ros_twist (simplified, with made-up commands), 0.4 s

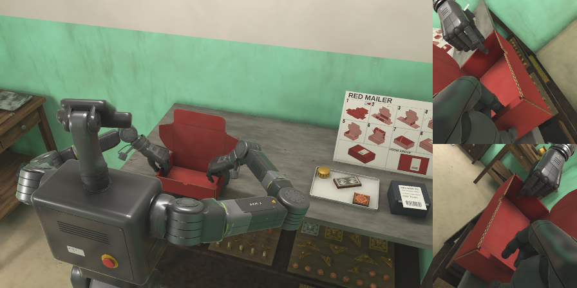R 483 -145 906, 14 7 -99, 0 100 7, 20, tips 15 22 124, 15 72 125, 7 44 75, -9 40 66, -21 39 60. L 477 88 897, 14 -6 -99, -5 100 -7, 1, tips 15 -34 124, 16 -55 125, 6 -46 63, -10 -43 56, -22 -41 51. Base. Camera -594 -537 1944, 75 28 -60, 33 -95 -3

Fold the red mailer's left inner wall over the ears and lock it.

right_twist: {linear: {x: 0.002, y: 0.000, z: -0.008}, angular: {x: 0.01, y: 0.00, z: 0.00}}
right_gripper: {position: 0.020}
right_thumb: {thumb_x: 0.000, thumb_y: 0.000, thumb_z: 0.000}
right_index: {index_x: 0.000, index_y: 0.000, index_z: 0.000}
right_middle: {middle_x: 0.000, middle_y: 0.000, middle_z: 0.000}
right_ring: {ring_x: 0.000, ring_y: 0.000, ring_z: 0.000}
right_little: {little_x: 0.000, little_y: 0.000, little_z: 0.000}
left_twist: {linear: {x: 0.001, y: 0.001, z: -0.001}, angular: {x: 0.00, y: 0.00, z: 0.00}}
left_gripper: {position: 0.000}
left_thumb: {thumb_x: 0.000, thumb_y: 0.000, thumb_z: 0.000}
left_index: {index_x: 0.000, index_y: 0.000, index_z: 0.000}
left_middle: {middle_x: 0.000, middle_y: 0.000, middle_z: 0.000}
left_ring: {ring_x: 0.000, ring_y: 0.000, ring_z: 0.000}
left_little: {little_x: 0.000, little_y: 0.000, little_z: 0.000}
cmd_vel: {linear: {x: 0.000, y: 0.000}, angular: {z: 0.000}}
